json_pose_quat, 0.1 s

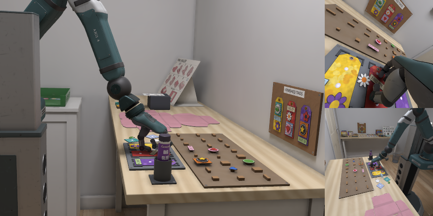R -89 -468 0, 3 -2 -100, -38 -92 0, 12, tips 17 28 106, 18 66 108, 6 44 74. Base. Camera -1195 -300 343, 97 -17 -17, -16 -99 4
{"arm": {"position": [-0.089, -0.468, 0.000], "rotation": [0.005, 0.980, -0.196, 0.019], "gripper": 0.012, "thumb": [0.017, 0.028, 0.106], "index": [0.018, 0.066, 0.108], "middle": [0.006, 0.044, 0.074]}, "base": [0.000, 0.000, 0.000]}

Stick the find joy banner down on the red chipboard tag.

{"arm": {"position": [-0.089, -0.468, -0.003], "thumb": [0.017, 0.028, 0.107], "index": [0.017, 0.065, 0.108]}}
